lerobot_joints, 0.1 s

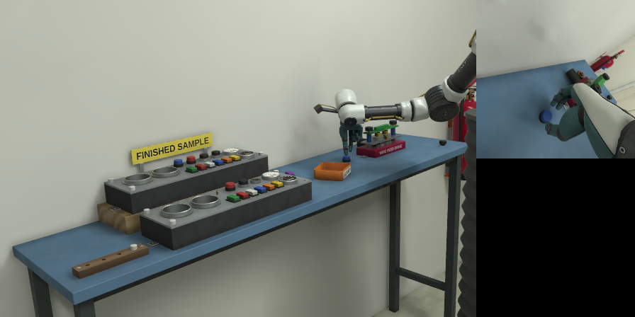R joints 7 41 80 5 -101 105, 334 -607 46, 0 0 -100, -43 -90 0, 35, tips 15 21 125, 24 71 125, 7 71 126, -10 40 66, -21 39 59. Torso joints 442. Base. Camera 897 1333 535, -8 -97 -24, -99 10 -6
{"j1.pos": 7.3, "j2.pos": 41.0, "j3.pos": 80.1, "j4.pos": 4.7, "j5.pos": -101.0, "j6.pos": 105.3, "grip.pos": 36, "thumb_x.pos": 14.7, "thumb_y.pos": 21.4, "thumb_z.pos": 124.8, "index_x.pos": 24.1, "index_y.pos": 71.2, "index_z.pos": 125.5, "middle_x.pos": 6.6, "middle_y.pos": 71.4, "middle_z.pos": 125.5, "ring_x.pos": -9.7, "ring_y.pos": 40.5, "ring_z.pos": 65.7, "little_x.pos": -21.4, "little_y.pos": 39.3, "little_z.pos": 59.3, "t1.pos": 441.9, "forward.pos": 0.0, "left.pos": 0.0, "turn_left.pos": 0.0}

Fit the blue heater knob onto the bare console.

{"j1.pos": 8.0, "j2.pos": 39.8, "j3.pos": 78.0, "j4.pos": 3.5, "j5.pos": -99.3, "j6.pos": 105.0, "grip.pos": 37, "thumb_x.pos": 14.9, "thumb_y.pos": 21.1, "thumb_z.pos": 124.8, "index_x.pos": 24.0, "index_y.pos": 71.4, "index_z.pos": 125.5, "middle_x.pos": 6.6, "middle_y.pos": 71.5, "middle_z.pos": 125.5, "ring_x.pos": -9.7, "ring_y.pos": 40.5, "ring_z.pos": 65.8, "little_x.pos": -21.2, "little_y.pos": 39.3, "little_z.pos": 58.7, "t1.pos": 441.9, "forward.pos": 0.2, "left.pos": -0.1, "turn_left.pos": 0.0}
